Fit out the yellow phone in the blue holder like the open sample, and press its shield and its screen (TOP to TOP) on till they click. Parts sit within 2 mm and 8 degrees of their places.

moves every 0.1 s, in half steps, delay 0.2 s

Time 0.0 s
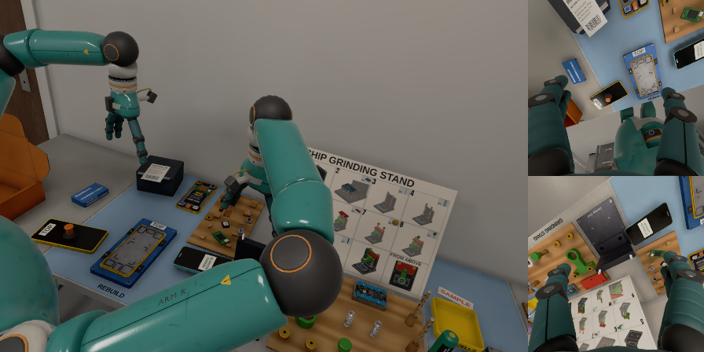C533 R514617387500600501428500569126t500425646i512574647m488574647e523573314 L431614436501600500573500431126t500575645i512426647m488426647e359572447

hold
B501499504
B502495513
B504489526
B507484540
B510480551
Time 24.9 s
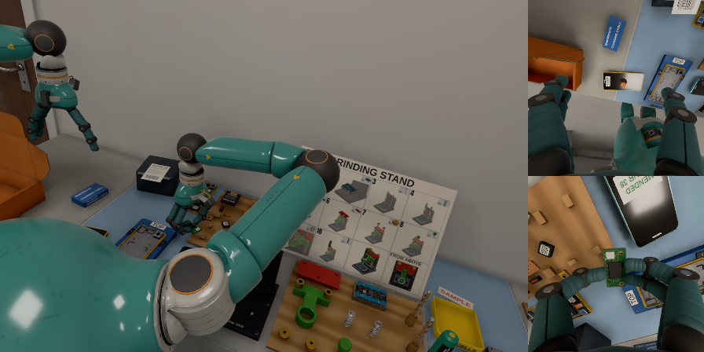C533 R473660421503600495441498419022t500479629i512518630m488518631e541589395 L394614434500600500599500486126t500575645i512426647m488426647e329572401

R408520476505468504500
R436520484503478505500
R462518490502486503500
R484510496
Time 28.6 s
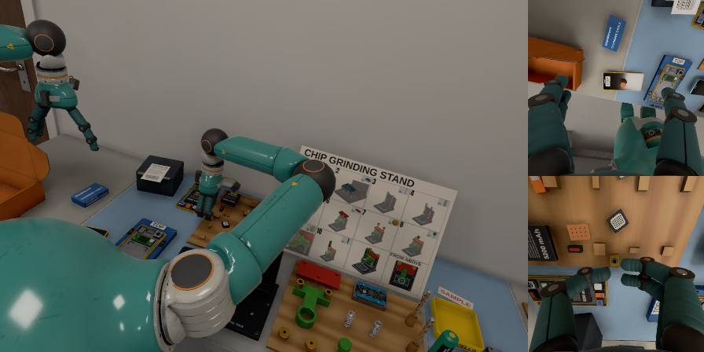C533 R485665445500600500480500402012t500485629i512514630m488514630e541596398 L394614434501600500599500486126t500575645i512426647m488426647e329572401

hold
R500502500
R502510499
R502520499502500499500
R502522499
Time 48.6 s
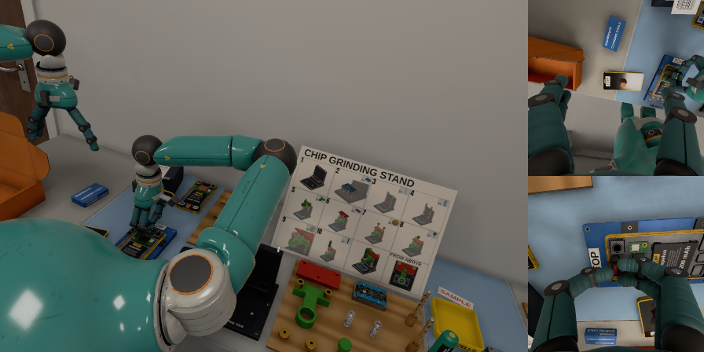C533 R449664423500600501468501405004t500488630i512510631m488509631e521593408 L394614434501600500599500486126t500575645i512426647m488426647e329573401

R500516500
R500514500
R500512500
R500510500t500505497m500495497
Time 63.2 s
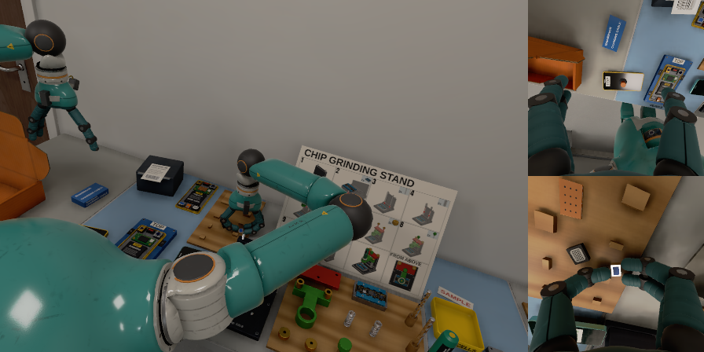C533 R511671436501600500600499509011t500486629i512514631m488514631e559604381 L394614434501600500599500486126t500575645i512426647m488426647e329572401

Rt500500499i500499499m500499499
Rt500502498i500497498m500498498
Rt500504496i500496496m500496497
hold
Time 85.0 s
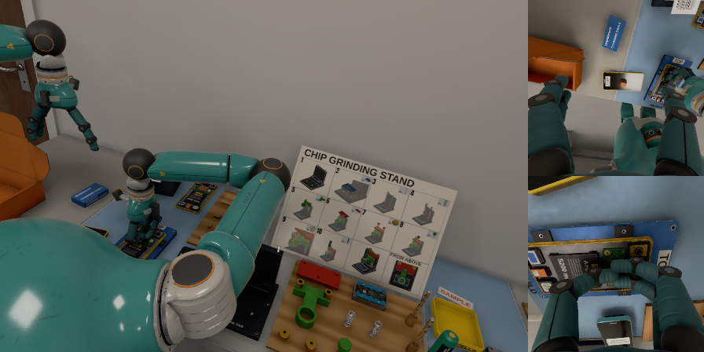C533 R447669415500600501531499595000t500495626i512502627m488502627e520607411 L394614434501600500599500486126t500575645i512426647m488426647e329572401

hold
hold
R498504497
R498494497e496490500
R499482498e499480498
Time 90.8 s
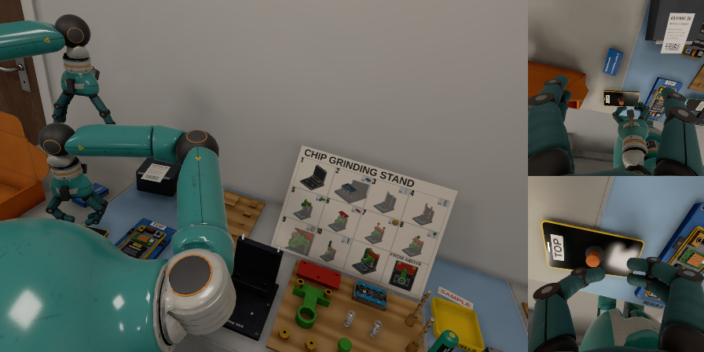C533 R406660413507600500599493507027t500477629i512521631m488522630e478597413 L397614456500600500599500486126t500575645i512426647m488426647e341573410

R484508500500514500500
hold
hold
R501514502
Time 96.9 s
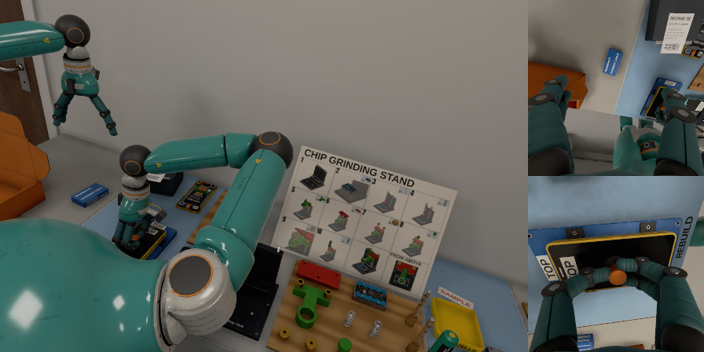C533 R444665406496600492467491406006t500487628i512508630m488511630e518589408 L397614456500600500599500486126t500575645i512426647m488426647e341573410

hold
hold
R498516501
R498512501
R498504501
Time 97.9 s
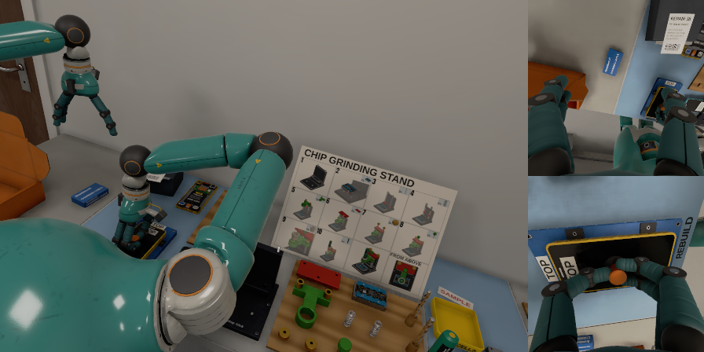C533 R444665406496600492467491406006t500487629i512508631m488510631e518589408 L397614456500600500599500486126t500575645i512426647m488426647e341573410

hold
R498496501
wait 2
R497500499
R497502499t500509495i500493496m500492496
Rt500503499i500498499m500497499
Rt500499500i500501500m500501500
Rt500498500i500502500m500502500
Rt500496500i500504500m500504500
Rt500495500i500505500m500505500
Rt500489500i500515500m500511500
R500502500t500493500i500515499m500508500
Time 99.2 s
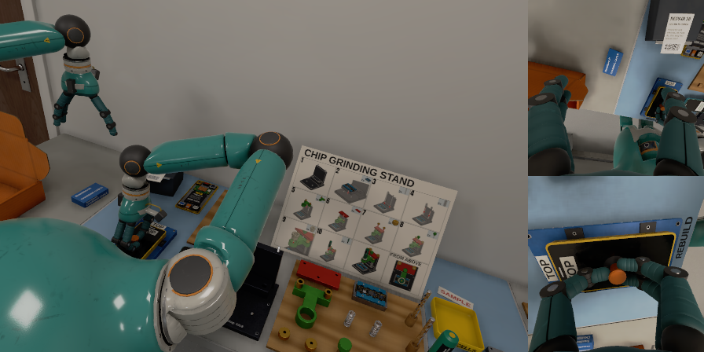C533 R444665406496600492467491406011t500484629i512510631m488513631e518589408 L397614456500600500599500486126t500575645i512426647m488426647e341573410

Rt500497500i500510500
Ri500502500
hold
hold
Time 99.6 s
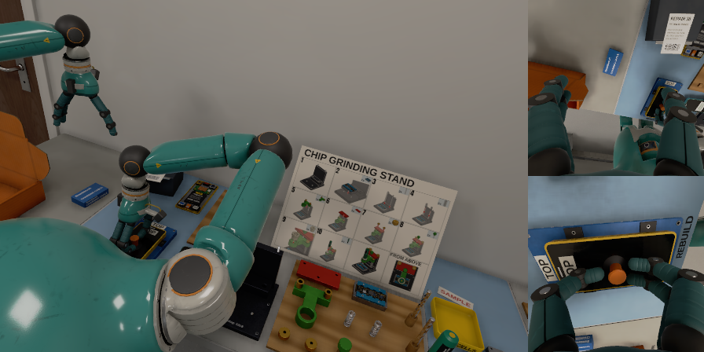C533 R444665406496600492467491406029t500477629i512523631m488521631e518589408 L397614456500600500599500486126t500575645i512426647m488426647e341573410

R500498500
R500490500e500486496
R500478500
R502462499
R503446501
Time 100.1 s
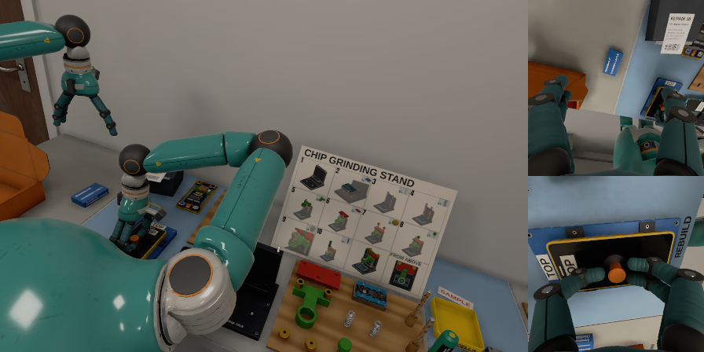C533 R444664406496600492467491406028t500477629i512522631m488521631e518588408 L397614456500600500599500486126t500575645i512426647m488426647e341573410

R501430502
R498416501
R498410501
R500412500
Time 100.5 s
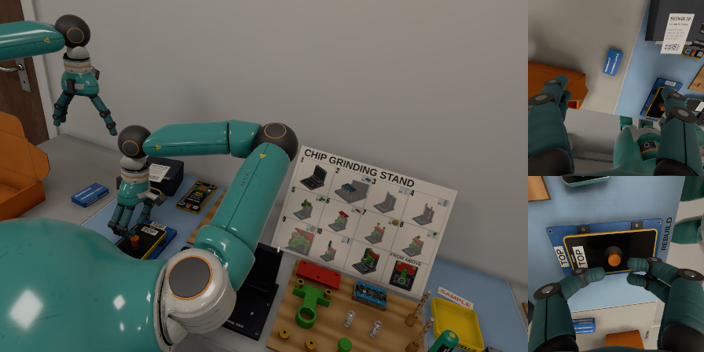C533 R444651406496600492467491406028t500477629i512522631m488521631e519582405 L397614456500600500599500486126t500575645i512426647m488426647e341573410

R500426500
R500442500
R500458500
R500474500
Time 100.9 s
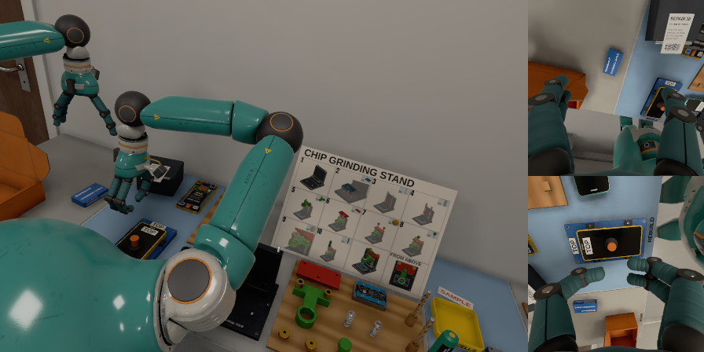C533 R444633406496600492467491406028t500477629i512522631m488521631e519574401 L397614456500600500599500486126t500575645i512426647m488426647e341573410

R500488500
hold
hold
hold
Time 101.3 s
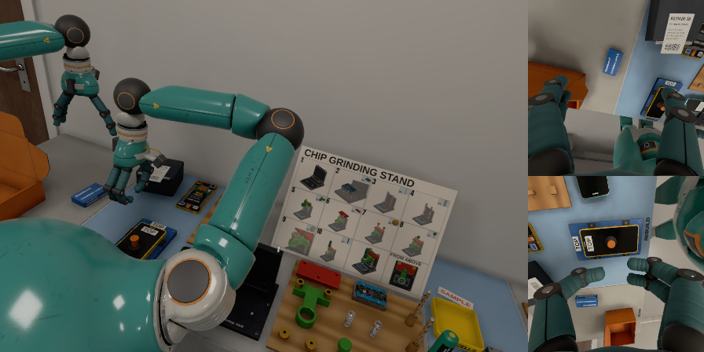C533 R444628406496600491467491406028t500477629i512522631m488521631e519572400 L397614456500600500599500486126t500575645i512426647m488426647e341573410

hold
hold
hold
hold
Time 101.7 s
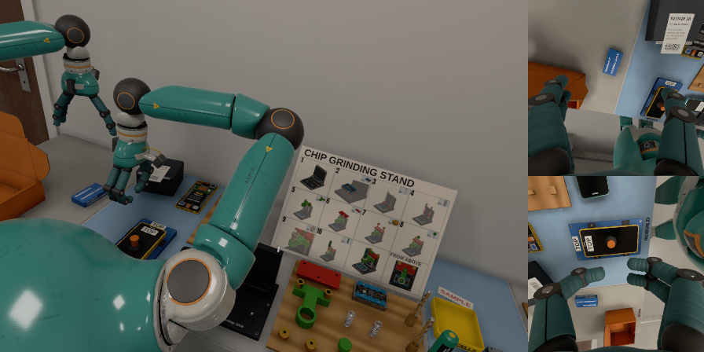C533 R444628406496600491467491406028t500477629i512522631m488521631e519572400 L397614456500600500599500486126t500575645i512426647m488426647e341573410

hold
hold
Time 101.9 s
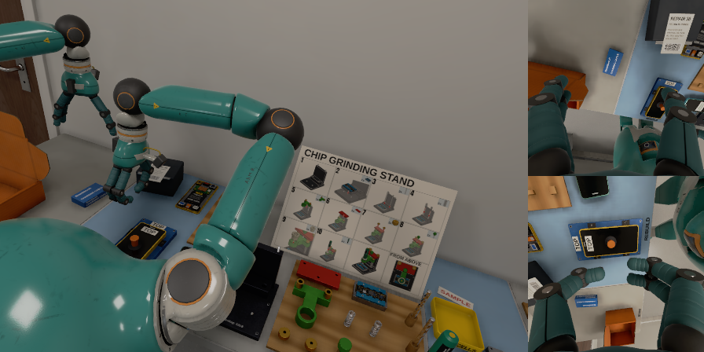C533 R444628406496600491467491406028t500477629i512522631m488521631e519572400 L397614456500600500599500486126t500575645i512426647m488426647e341573410

hold
hold
hold
hold
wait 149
done
